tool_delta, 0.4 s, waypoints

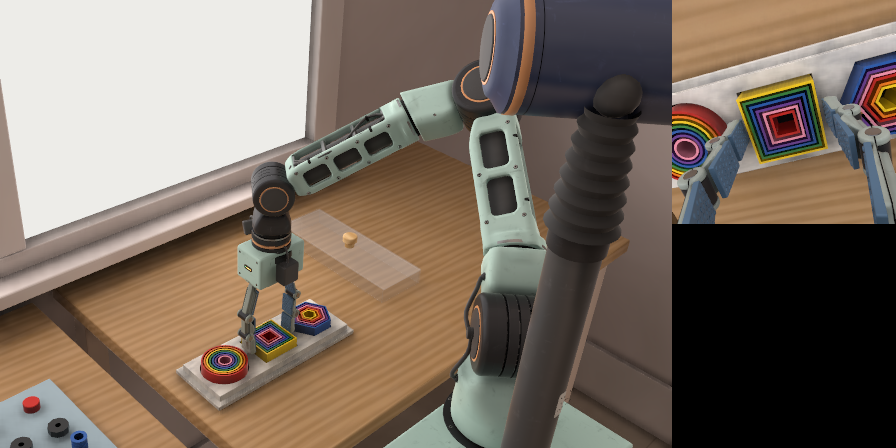R -56 921 1135, 0 100 0, 71 0 70, 75. Base. Camera 970, 3 52 85, 100 -7 0

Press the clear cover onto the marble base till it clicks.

R507535450500500511469 B500500500
